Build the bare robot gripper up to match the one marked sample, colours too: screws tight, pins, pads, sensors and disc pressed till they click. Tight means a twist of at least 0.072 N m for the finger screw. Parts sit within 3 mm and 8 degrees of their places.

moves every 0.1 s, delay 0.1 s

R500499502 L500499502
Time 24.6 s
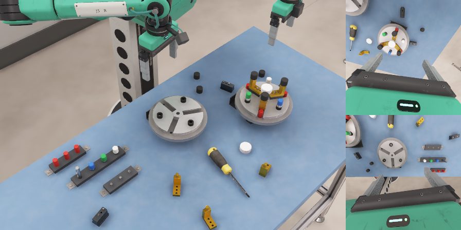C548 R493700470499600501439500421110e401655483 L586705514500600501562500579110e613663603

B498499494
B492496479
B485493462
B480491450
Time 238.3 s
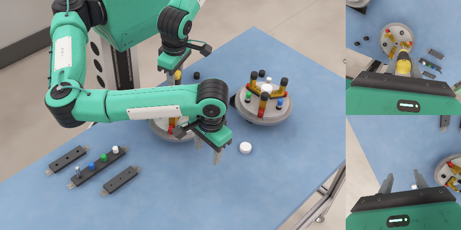C548 R525729415501600500434500575056e436694432 L503718473501600502440502420032e548629547

L500504500499529501500
L500504500499529501500
L499504500499529501500
L499504501499529501500
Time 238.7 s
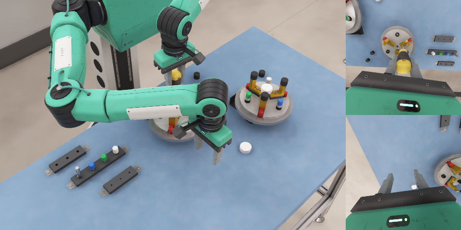C548 R525728415501600500434500575056e436694432 L503718473501600502412502453032e553634545

L499504501499529501500e511512496
L499504501499529501500e511512496
L499504501499529501500e511513495
L499504501499529501500
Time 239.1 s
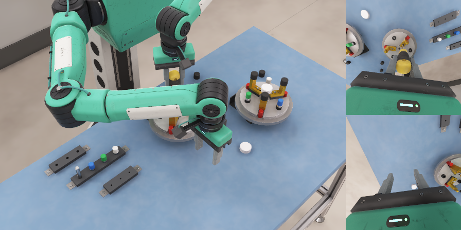C548 R525728415501600500434500575056e436694432 L502718473501600502401501489032e555637544

L499504501499529501500
L499504501499529502500
L499504501499529502500
L499503501499529501500
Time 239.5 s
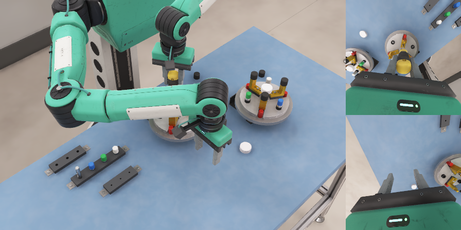C548 R525728415501600500434500575056e436694432 L502718473501600502405500532032e559642542

L499503501499530501500
L499503501499530502500
L499503501499529502500e507512496
L499503501499529501500
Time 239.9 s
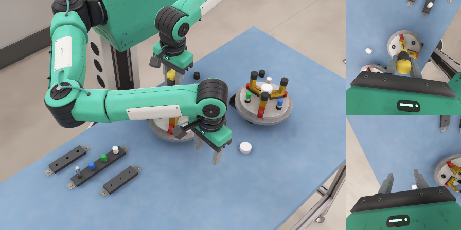C548 R525728415501600500434500575056e436694432 L502718473501600502428499569032e563647541

L499504502499529501500
L499504502499529501500
L500504502499530501500
L500504501500528502500
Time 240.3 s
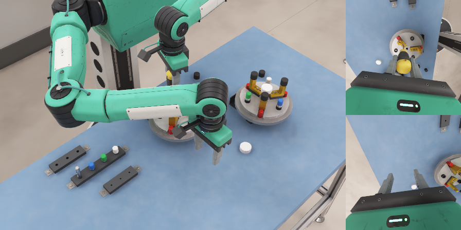C548 R525728415501600500434500575056e436694432 L501718473501600502469499595032e565652539

L500504501499521501500
L500504501499514501500
L500504501499511501500
L500504501499510501500
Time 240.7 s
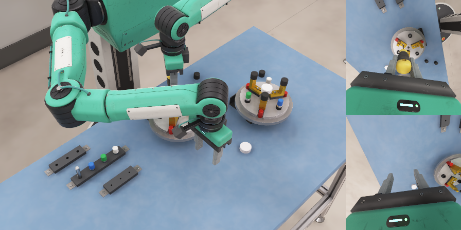C548 R525728415501600500434500575056e436694432 L501718473501600502492498600032e566654538

L500504501499510501500
L500504501499510501500
L500504501499510501500
L500504502499511501500
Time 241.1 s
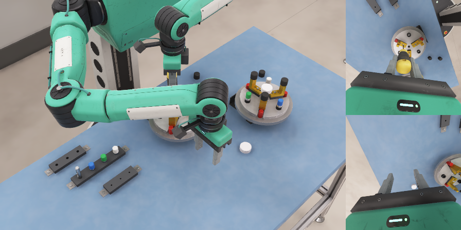C548 R525728415501600500434500575056e436694432 L501718473501600502506498600032e567656538

L500504502499511501500
L500504501499510501500
L500504501499510501500
L500504501499511501500e502505499
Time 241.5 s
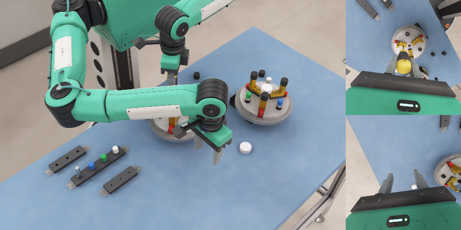C548 R525728415501600500434500575056e436694432 L501718474501600502521498598032e568657538

L500499501500500500500e500502499
hold
hold
hold
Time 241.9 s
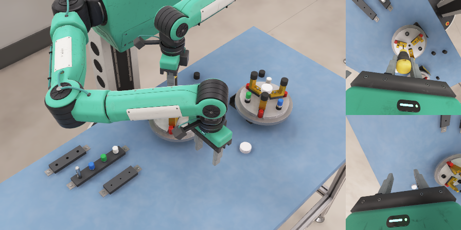C548 R525729414501600500434500575056e436694432 L501718473501600503521497598032e567657538

hold
L500492502
L500486502500497500500
L500482504499485500500
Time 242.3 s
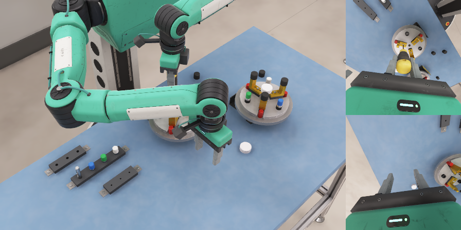C548 R525728414501600500434500575056e436694432 L501716473501600502520498598032e567656538

L500482507499472500500
L500487508500463499500
L500494509500458499500e494482508
L499500509499456499500e495482509
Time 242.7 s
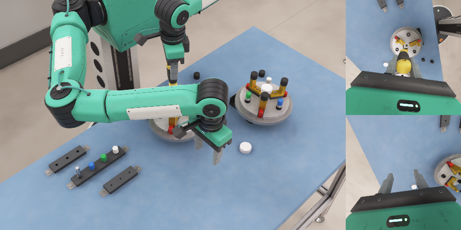C548 R525728415500600500434500575056e436694432 L501711476501600502476498597032e566651541

L499501508499456499500e495484508
L500502509499456500500e494484508
L500502509499456500500
L500501509500456499500
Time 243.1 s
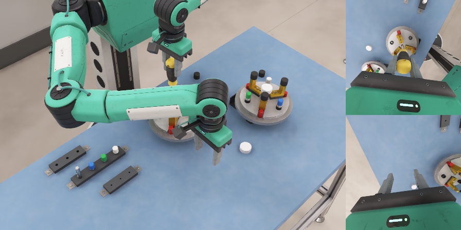C548 R525729414500600500434500575056e436694432 L501712479501600501421500561032e564642545

L500501509500456499500
L499501509499456500500
L500500509499456500500e488481510
L500499509500456499500e485480510
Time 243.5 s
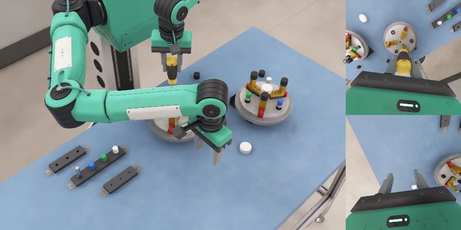C548 R525729414500600500434500575056e436694432 L501713482501600501400501490032e559632551

L499499509500457499500e484481510
L499499509499457499500
L500499509499456500500
L500500509500456500500
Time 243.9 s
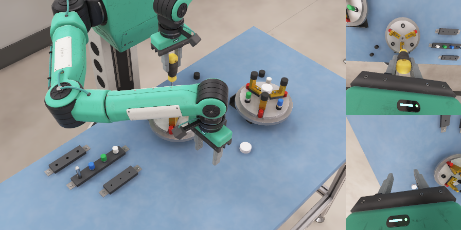C548 R525729414500600500434500575056e436694432 L501713485501600501422502437032e553625555

L500501509500458500500
L500502508499462500500
L500502507500469500500
L500501505500479500500
